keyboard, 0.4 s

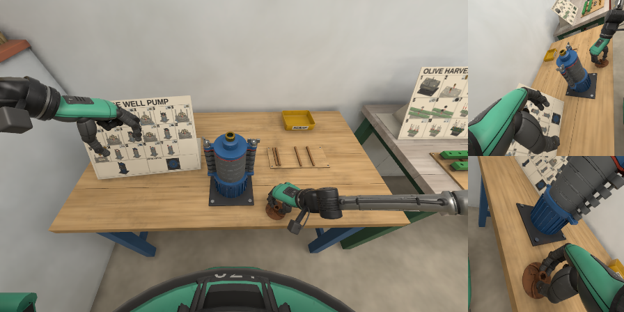R 153 602 254, 0 100 1, -65 -1 76, 16, tips 16 29 124, 24 61 125, 7 59 126, -10 40 66, -22 39 59. L -272 310 290, 1 100 0, -70 1 -72, 60, tips 15 -9 125, 24 -84 126, 6 -84 126, -10 -40 66, -21 -39 59. Base. Head 0 49. Camera 629, 0 78 63, 100 0 0

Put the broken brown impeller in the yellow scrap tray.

R> x16 thumb 0 5 -2 index -1 -2 -2 middle -1 -3 -2 ring 0 -1 -2 little 1 0 -2 L> a3 s1
